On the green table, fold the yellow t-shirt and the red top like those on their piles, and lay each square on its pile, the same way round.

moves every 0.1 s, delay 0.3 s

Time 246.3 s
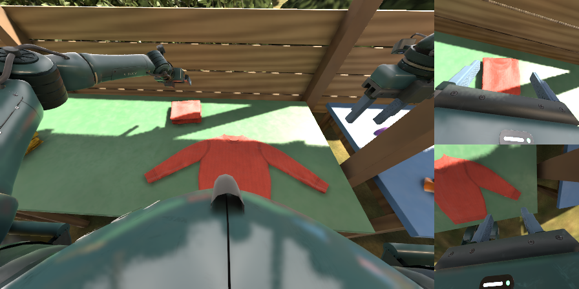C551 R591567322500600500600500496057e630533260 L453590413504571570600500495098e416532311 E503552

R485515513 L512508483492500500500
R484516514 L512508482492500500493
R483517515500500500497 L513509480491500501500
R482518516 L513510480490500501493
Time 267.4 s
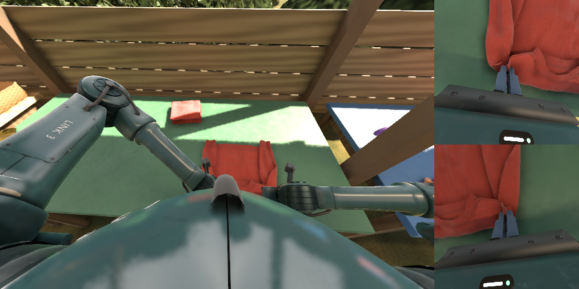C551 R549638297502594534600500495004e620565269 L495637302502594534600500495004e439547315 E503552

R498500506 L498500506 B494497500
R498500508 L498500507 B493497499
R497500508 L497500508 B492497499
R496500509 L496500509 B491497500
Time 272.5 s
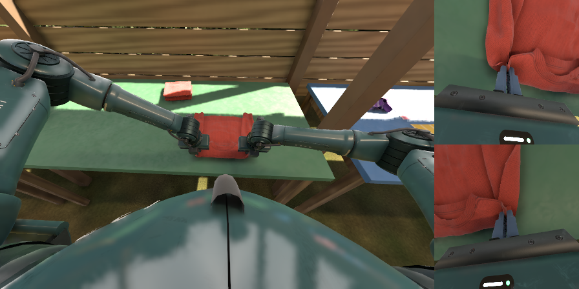C551 R533628341502594535600500496004e600561293 L478626345501594534600500496004e420530312 E503552

Re502510501 Le496507497
R500500500e502510502 Le496507497
Re502510502 L500500501e496507496
Re502511502 Le496508496
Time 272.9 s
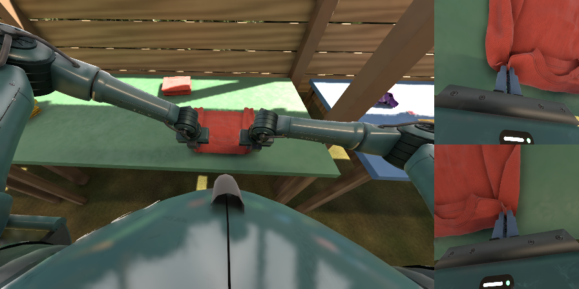C551 R533619341502594534600500496004e601558294 L478618345501594534600500496004e418524311 E503552

Re502511501 Le496508496
R500500500e501510501 Le497507496
Re501509501 L500501500e497507496
R500501500e501507501 Le498506497
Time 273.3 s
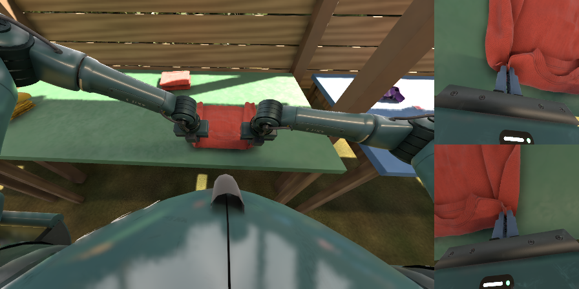C551 R533610341502594534600500496004e602554294 L478609345501594534600500496004e416519309 E503552

Re501505501 Le498505498
hold
Re500502500 Le500502499
hold
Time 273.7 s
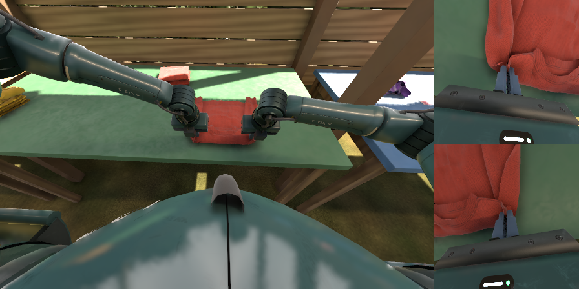C551 R533604341502594535600500496004e602550295 L478603345501594534600500496004e415515308 E503552

hold
hold
hold
hold
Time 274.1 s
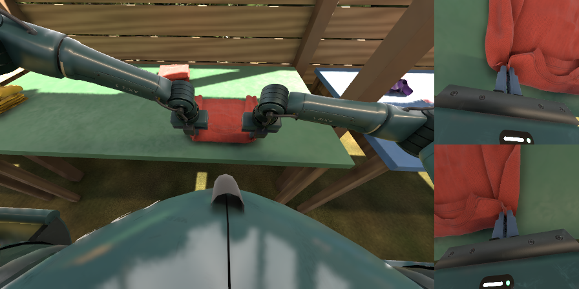C551 R533602341502594534600500496004e602549295 L478601345501594534600500496004e415514307 E503552

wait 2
R500498500502500500500 L499498500502500500500
R500495500504500500500 L499495500504500500500
R501493499506500500500 L499493500506500500500
R501492499506500500500 L499492500506500500500
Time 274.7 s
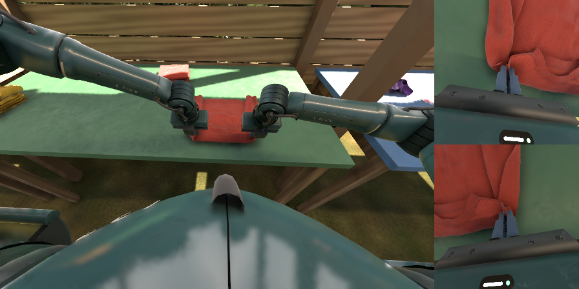C551 R533602341502593536600500496004e602549295 L478601345501593536600500496004e415514307 E503552

R501492500506500500500 L498492499506500500500
R500492500506500499500 L498492499506500500500
R500492499507500499500 L499492499507500500500
R500491499508500500500 L499492499508500500500
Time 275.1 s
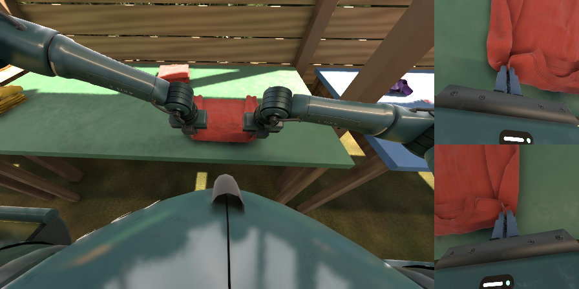C551 R533599341501590544600500496004e604549294 L478598345502590544600500496004e414512306 E503552

R501491499509500500500 L498492499508500500500
R501491499509501499500 L499491499509500499500
R500490498509501499500 L500490498510500499500
R500489497510500499500 L500489497510499500500
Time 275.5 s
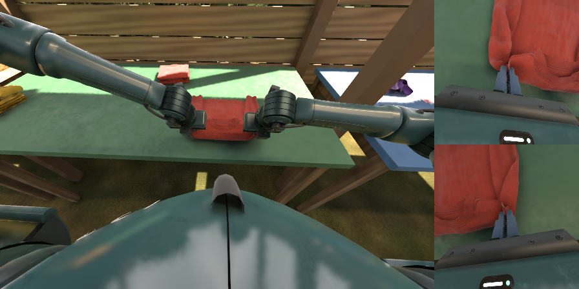C551 R533595340502583556600500496004e605548293 L477594345502583555600500496004e413510305 E503552

R500489496510500500500 L500488496510500500500
R500489495510500500500 L500488496511500500500
R500490495511500499500 L499490496511500500500
R501492495511500499500 L500493495510500500500
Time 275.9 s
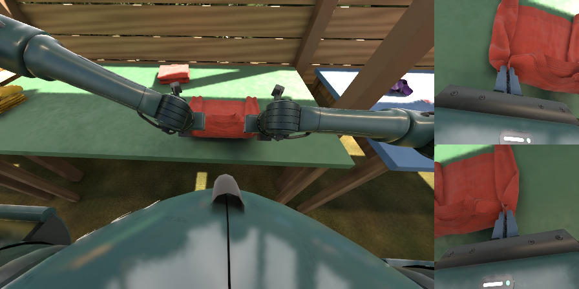C551 R533590339502575566600500496004e606548292 L477589343503575566600500496004e412509304 E503552

R500496495510500499500 L500496495510500499500e506502503
R500498496510500499500 L499498496510500499500
R499499496510500500500e497494503 L499500496510500500500
R498501496509500500500e494478509 L499501496509500500500
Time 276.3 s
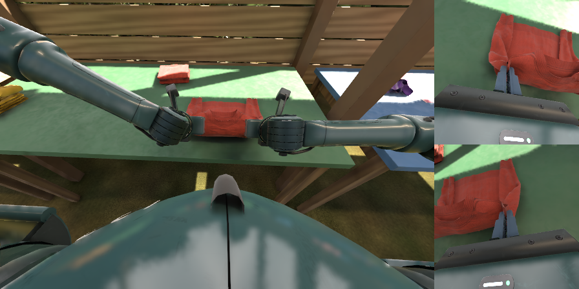C551 R533587337503564577600500496004e607549292 L477586341503564577600500496004e414510305 E503552

R495502495508500500500e484458518 L499502496509499500500
R498502495507500500500e472438521 L499502496508499500500
R500502496507500500500e462433520 L500502496507500500500
R503503496506501499500e456445515 L500502496507501500500
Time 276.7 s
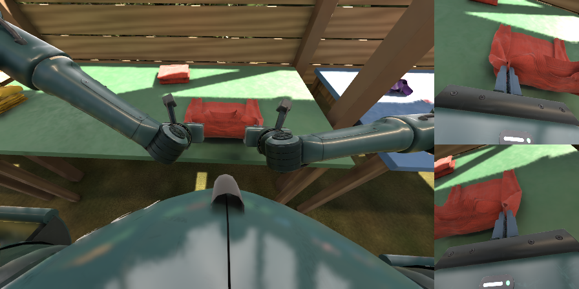C551 R532587335502550586600501497004e603540296 L477586339503551586600500497004e417513308 E503552

R503503497505501499500e456459511 L500503497507500500500e511506505
R502503498505501499500e458471508 L500503497506500500500e515502505
R501504497505501500500e461482508 L500503497505500500500e524494504
R501504497505501500500e467490506 L499503497505500500500e530488503
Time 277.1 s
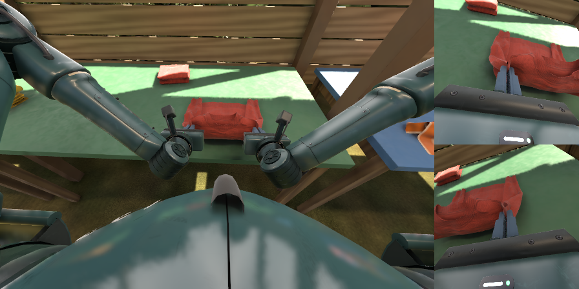C551 R533588334503543590600500497004e585516303 L477587338503542590600500496004e422516310 E503552

Re480495503 Le521491501
hold
hold
hold
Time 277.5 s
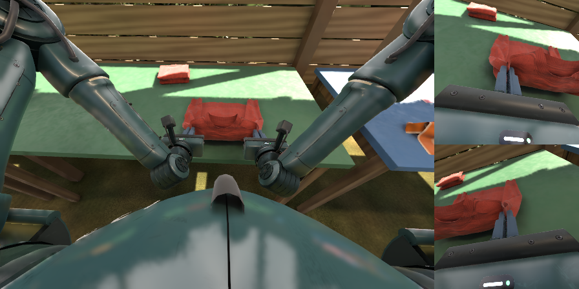C551 R533589333504536593600500496004e572510305 L477588337504536593600500496004e432513312 E503552

hold
hold
hold
R500502498 L500502499
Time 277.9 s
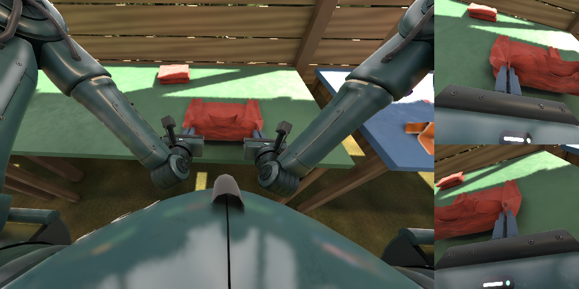C551 R533589333504537593600500496004e572510305 L477588337504536593600500496004e432513312 E503552

R500504496499500500500 L500504497499499500500
R500505496 L499505496
R500505495499500500500 L500505495499500500500
R500506494498500500500 L500506495498500500500
R500506494498500500500 L499506494498500500500
R500507494498500500500 L500507493498500500500
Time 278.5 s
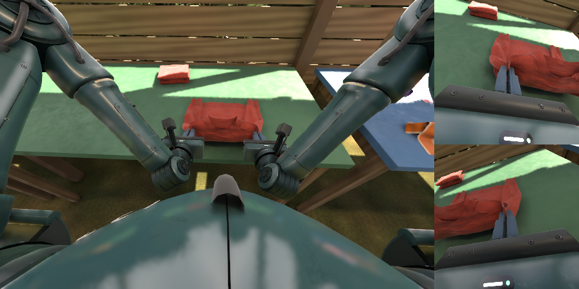C551 R533591331504537593600500496004e571512306 L477590336503537593600500497004e432515312 E503552

R500508493498500500500 L500508493498500500500
R500509493498500500500 L499508494498500500500
R500508494498500500500 L499508494498500500500
R500508495498500500500 L499508494498500500500
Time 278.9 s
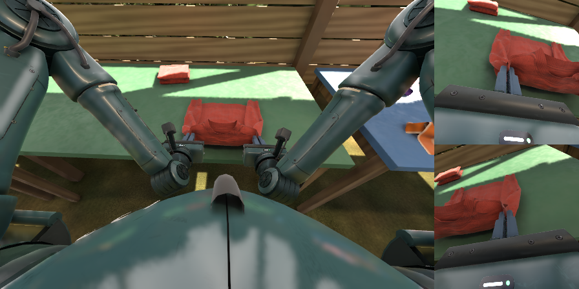C551 R533594328503541591600500496004e570514307 L477593332503541591600500497004e433518313 E503552

R500508494498500500500 L500508495498500500500
R500507495498500500500 L500507495498500500500
R500506496 L499506496498500500500
R500505497499500500500 L499505496
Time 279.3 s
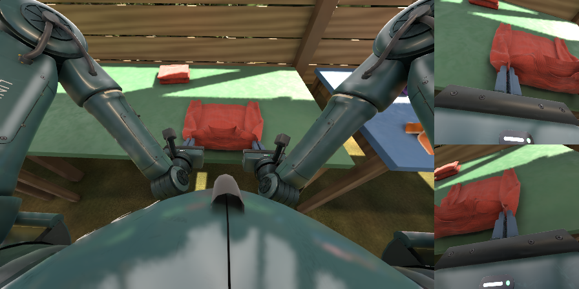C551 R533597326503543590600500496004e569517308 L477596330503543590600500496004e434520314 E503552

R500505497499500500500 L500504497499500500500
hold
L500501500
hold
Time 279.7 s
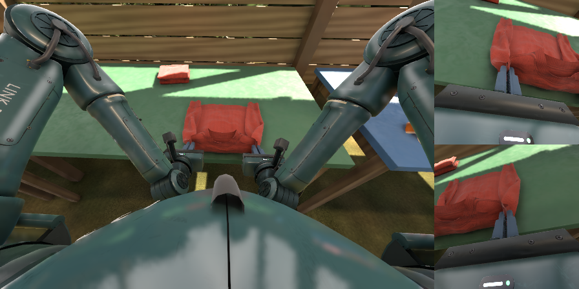C551 R532600324503545589600500497004e569519308 L477599328504545589600500496004e434522314 E503552

hold
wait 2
R501500500497501500510 L499500499498500500510
R502500500495501500516 L498500499495500500516
R503500499494500500500 L497499500495499500500
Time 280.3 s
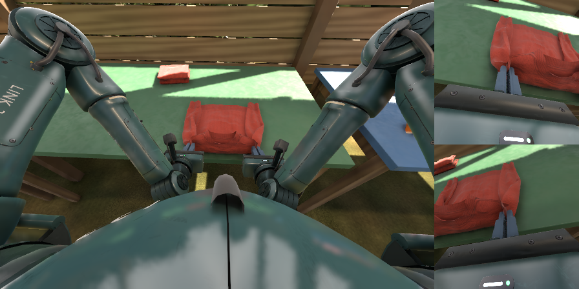C551 R532600324503545589600500497004e569520308 L477599328504545589600500496004e435522314 E503552

R502500498494500500510 L498500500495500500512
R502500499495500500500 L498500499494500500500
R501500500495500500507 L497500500495500500507
R502500500495500500500 L498500499495500501500
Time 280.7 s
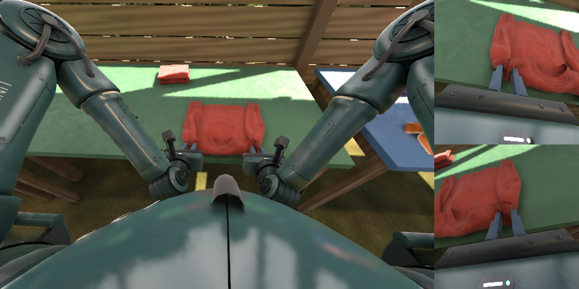C551 R533600324503551586600500496024e572516307 L476599328503551586600500497024e431519313 E503552

R502500499495500501507 L498500499495500501507
R503500499495500501500e513494495 L498500500495500500500
R503499499494500500500e516496493 L497500500494500500500
R503500498494500500500e517498494 L496500499494500500500
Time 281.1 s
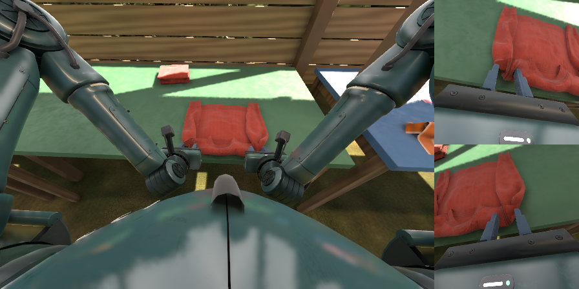C551 R534600323504558582600500496038e576512305 L475599328503557582600500496037e428516312 E503552

R504500498494500500500e518498493 L495500497493500500500e484497494
R505500497493500500500e518498492 L495500497493500501500e481500494
R505499497493500500500e519497491 L495500497493500501500e481500494
R505499497493500500500e519497490 L495499497493500500500e481498493
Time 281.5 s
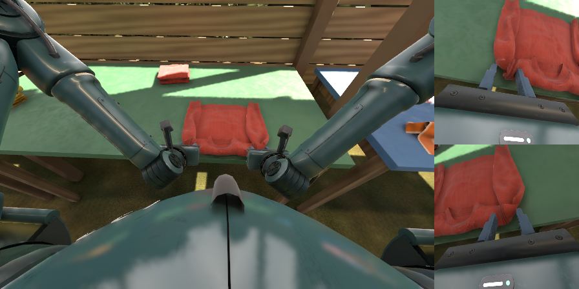C551 R536600323503565576600500496041e583511302 L474599327503564576600500496041e422513309 E503552

R505499497492500500500e519498489 L495499497492500500500e480498492
R506498497491500501500e522499488 L494498497491500500500e477501489
R507498497491500501500e525502486 L493498498491499500500e475503489
R508498497490500500500e525504485 L492498498490500501500e475505489
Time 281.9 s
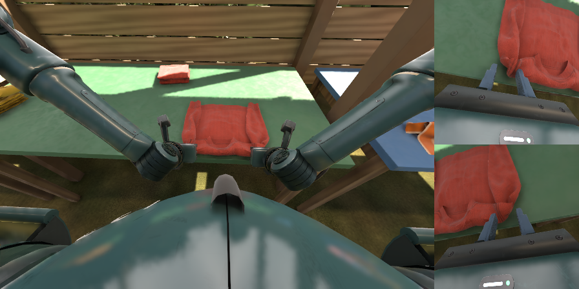C551 R538600321503573569600499496041e591510298 L471599326503572569600500496041e414512306 E503552

R509498497489500500500e524504485 L491497498489500501500e475505487
R510495497489500501500e524502482 L490495498489500500500e476504485
R511492497489500501500e523502480 L489492499488500500500e476503484
R512488498488500500500e522502480 L488488499488500501500e478502483
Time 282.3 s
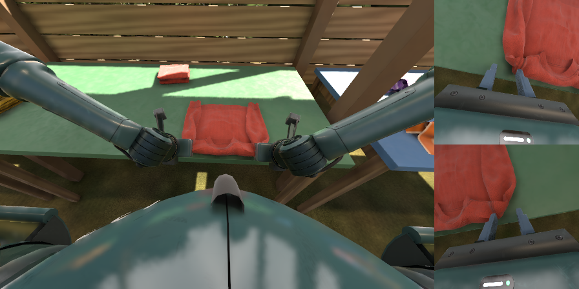C551 R541599320503582557600499496041e602511291 L468598325502582557600500496041e403514301 E503552

R513485498487500500500e520502480 L488485499487500501500e482497484
R513483498486500500500e517502482 L488483499487500501500e487492485
R511482498486500500500 L489481500487500500500
R509482499488500501500 L491481501488500500500
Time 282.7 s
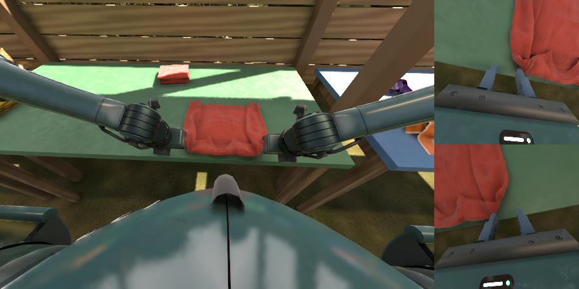C551 R547594319502592539600500496041e612512282 L462593324501592539600500496041e393514294 E503552

R507481501490500501500 L493481502489500501500
R506481504491500500500 L494481504491500501500
R506480507491500500500 L495481507492499501500
R506480509492500500500 L495480510492499500500
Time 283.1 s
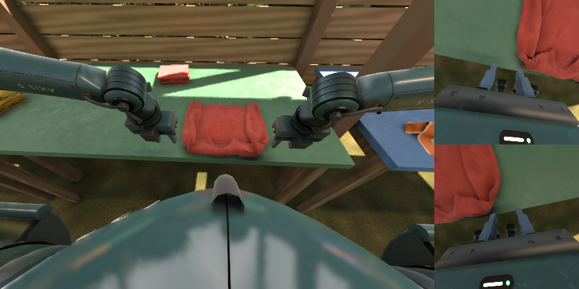C551 R550587319501597524600500496041e616510277 L459586324501597524600499496041e390511289 E503552

R505480511493500500500 L496480512492500500500
R505481512493500500500 L497480514493500501500
R504481513493500500500 L498481514494500501500e509491504
R504482514494501500500 L498481514494500500500
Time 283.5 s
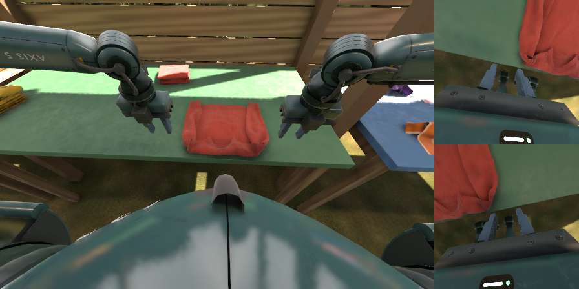C551 R553578322500599511600500496041e615508277 L456577328501599511600499497041e390509289 E503552

R503482515495500500500 L498482515495500500500
R502483514495500500500 L499484515495500500500
R503484514495500500500e489492508 L499485514495500501500
R502484514496500500500 L499485514496500501500
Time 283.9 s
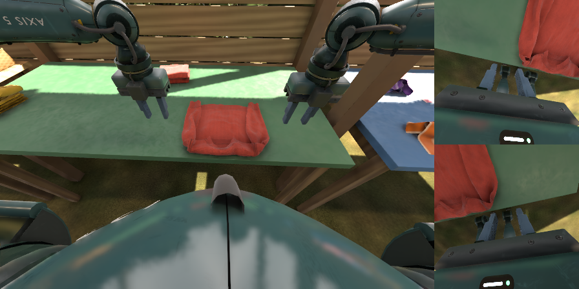C551 R554569328500600501600500496041e612506280 L455568334501600501600499497041e394506291 E503552

R502485513496500500500 L500485514496500500500
R501486513496500500500 L500486513496500500500
R500487512496500500500 L500487512497500500500
R500492507 L500492507498500500500
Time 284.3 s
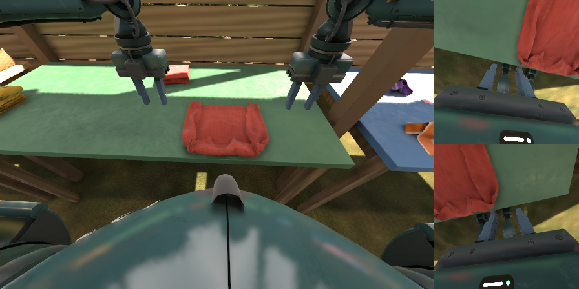C551 R555562334500600494600500496041e607504283 L455561340500600494600500496041e399505295 E503552

hold
L500500500
hold
hold
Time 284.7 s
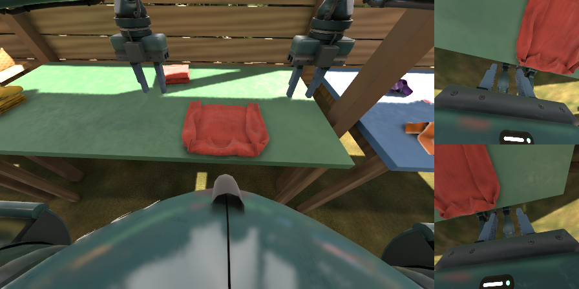C551 R555558338500599489600500496041e604503286 L455557344500599490600499496041e403504296 E503552

B508500500
B523500501
B538499502
B549499503
B555499503
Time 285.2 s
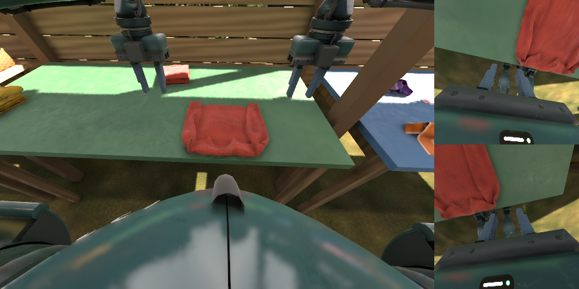C551 R555558338500600490600500496041e604503287 L455557344500600490600500496041e402504297 E503552

B555499503
B551499502
B541500502
B527500501
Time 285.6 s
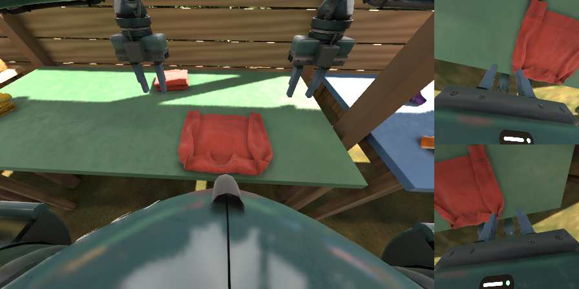C551 R555558338500599490600500496041e604503286 L455557344500599490600500496041e403504296 E503552

B511500501
hold
hold
hold
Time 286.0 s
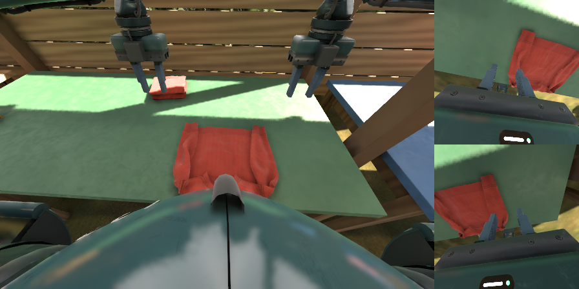C552 R555558338500599489600500496041e604503285 L455557344500599490600500496041e403504296 E503552

hold
hold
hold
R496503493501500500503 L506503501500500500504
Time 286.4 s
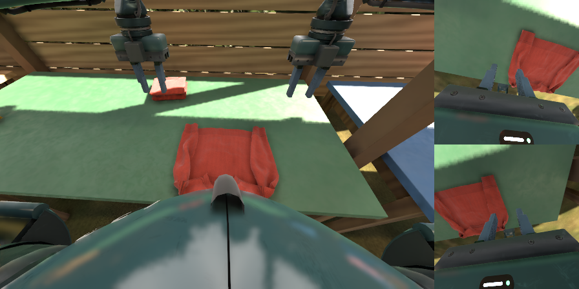C551 R555558338500599490600500496041e604503286 L455557344500599490600500496041e403504296 E503552

R493507486503500500508 L512507503501500500509
R492508483504500500500 L515508504
R491508482504500500505 L515509503502500500505
R489509481504500500500 L516510503
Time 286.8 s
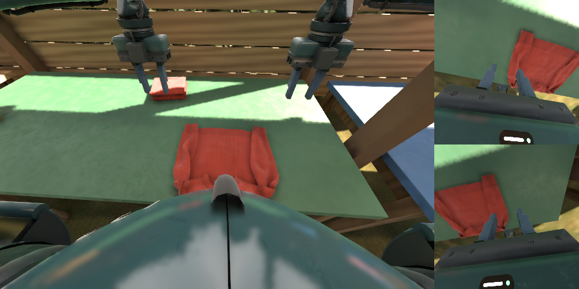C551 R554560335500600492600500496049e606503284 L457558345500600490600500496050e404504298 E503552

R488511481504500500506 L517510503502501500507
R487512481505500500500 L518511503
R485512480505501500508e501496496 L520513503502500500508
R483513480505501500500e498494498 L521514503502500500500
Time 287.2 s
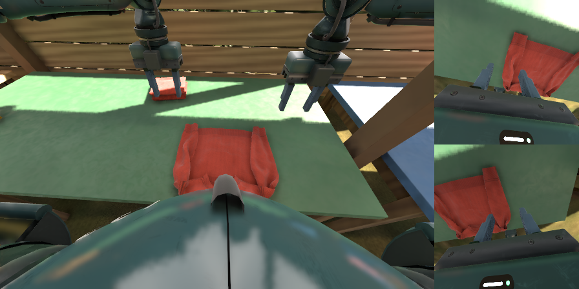C551 R549564326500600499600500496060e609503281 L465563346500600493600500496062e408505301 E503552

R481515481506500500508 L522515502502501499509
R480516482506500500500 L523516502502500499500
R478516484506500500507 L524518501503500500510e518503508
R476517488505500500500 L525518501e519502507
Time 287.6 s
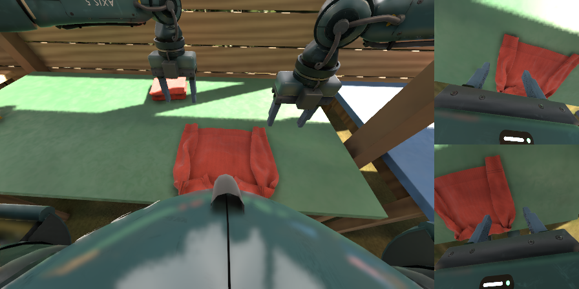C551 R542570318501600507600500495076e608502281 L473568347500600495600500495078e415507305 E503552

R474518491505500500507 L525519500502501500505
R469518493504500500500 L525520499502501500500
R464517494503500500506 L526520497
R462517495503500501500e459497523 L528519495501500499500
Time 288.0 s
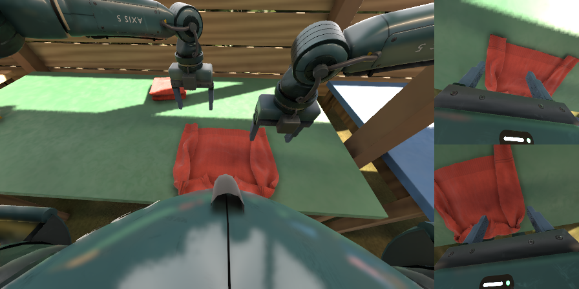C551 R532577312501599516600500495091e601500286 L484576348500600499600500495092e423509308 E503552

R462517496503500501505 L528519495501500499505
R466517497502500500500 L525519495
R470517498502500500505 L522519495500500500500
R476516498502499500500 L517518495
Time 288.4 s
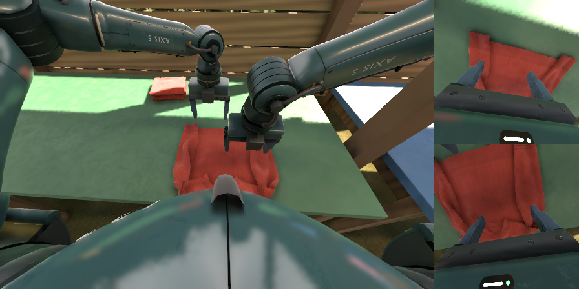C551 R514586310501598521600500494102e583499296 L498586346500600500600500494097e432513312 E503552

R483516499502499500503 L512517496
R490517499502500501500 L506517498
R495517500502500501500 L502517500500500500503
R498517500501500500500 L501517500
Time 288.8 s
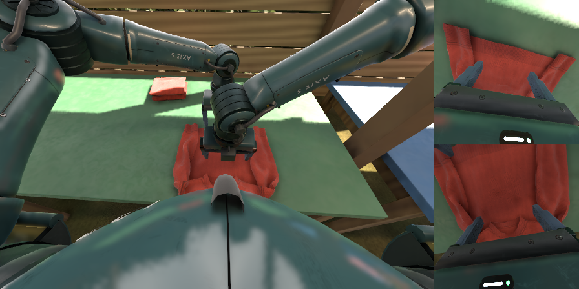C551 R505592309502597523600499495110e570503302 L504593344500600500600500495097e439518314 E503552

R500518500e492507504 L501517500
R501519500 L500517500
R500518500 L499515500
R500511500 L500509500
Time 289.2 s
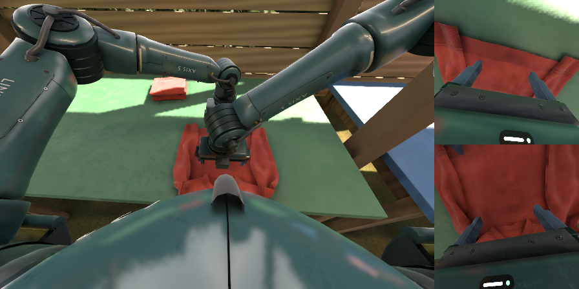C551 R504600309502597525600500495110e566506304 L505601344500600500600500495100e441522315 E503552

hold
hold
hold
L500500500
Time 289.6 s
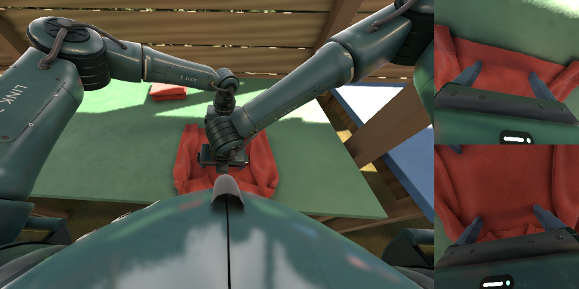C551 R504605309501597525600500495110e564509306 L504605345500600500600500495100e441524315 E503552

hold
R500501499
R500502497 L500501499
R500503495 L500502499
R500503494 L499503500
R499503495
R499503496 L500501500
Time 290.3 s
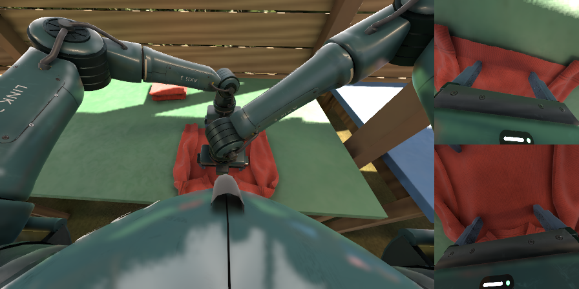C551 R504606308501597525600500495110e564509306 L505606344500600500600500495100e441525315 E503552

hold
hold
hold
L500501500
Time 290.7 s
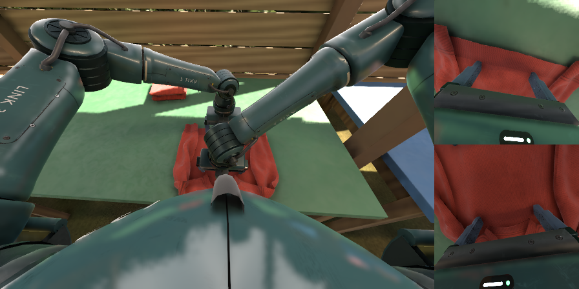C551 R504607306501597525600500495110e563510306 L504606344500600500600500495100e441525315 E503552

hold
L500502500
L500502500
L500502500
hold
L500502501
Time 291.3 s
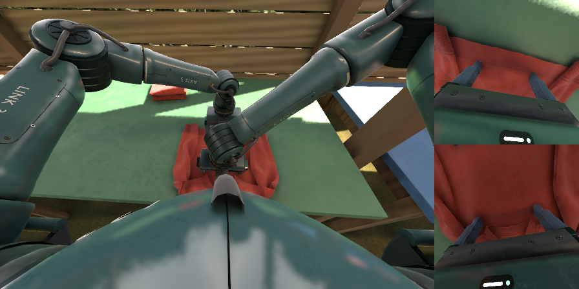C551 R504607306501597525600500495110e563510306 L504607344500600500600500495100e441525315 E503552

L500502503
L500502505501500500500
L500502506
L500502507501500500500
L500502507501500500500
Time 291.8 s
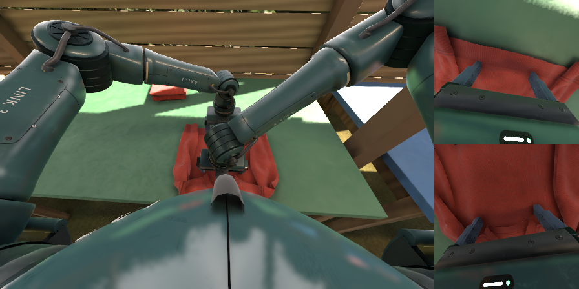C551 R504607306501597525600500495110e563510306 L505607346500600501600500495100e442525315 E503552

L500502507502500500500
L500502508
L500501509501500500500
L500501509502500500500
